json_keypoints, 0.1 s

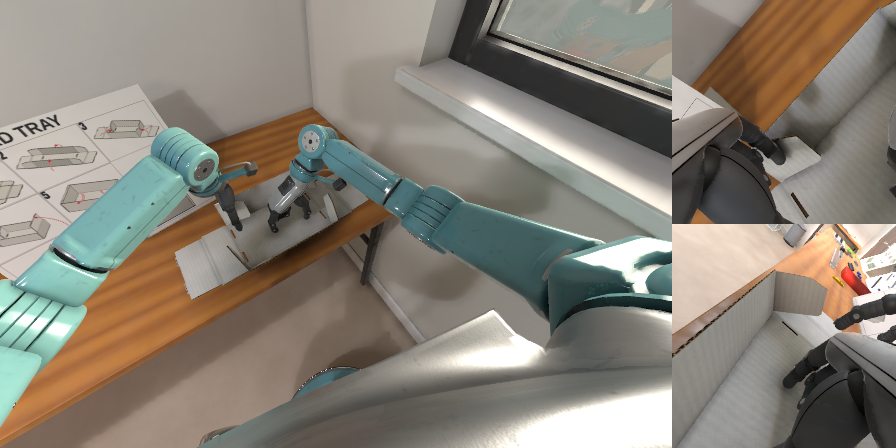R 532 -51 16, 0 0 -100, -15 99 0, 48, tips 17 3 124, 15 90 125, 6 44 74. L 563 72 65, -26 -3 -96, -95 -14 26, 47, tips 15 -4 124, 15 -89 125, 6 -43 74. Base. Camera 151 -27 526, 53 -21 -82, -37 -93 0
{"right": {"points": [532.3, -51.1, 136.2, 537.6, -84.7, 16.2, 527.1, -17.1, 16.3], "thumb": [16.5, 3.4, 123.9], "index": [15.1, 89.9, 124.6], "middle": [6.0, 43.6, 74.2]}, "left": {"points": [594.3, 76.0, 181.0, 530.8, 67.2, 74.2, 594.9, 76.8, 56.4], "thumb": [15.4, -3.8, 124.1], "index": [15.4, -88.8, 124.6], "middle": [6.1, -43.1, 74.3]}, "base": [0.0, 0.0, 0.000]}

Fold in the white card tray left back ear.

{"right": {"points": [533.2, -52.4, 123.5, 537.7, -84.5, 3.4, 527.8, -20.1, 3.5], "thumb": [13.3, 6.4, 124.5], "index": [14.1, 90.8, 125.6], "middle": [6.0, 43.6, 74.6]}, "left": {"points": [585.7, 81.3, 200.1, 522.6, 72.4, 93.0, 586.6, 81.8, 75.5], "thumb": [15.5, -4.1, 123.9], "index": [15.7, -89.2, 124.6], "middle": [6.6, -43.3, 74.3]}, "base": [0.0, -0.1, 0.000]}
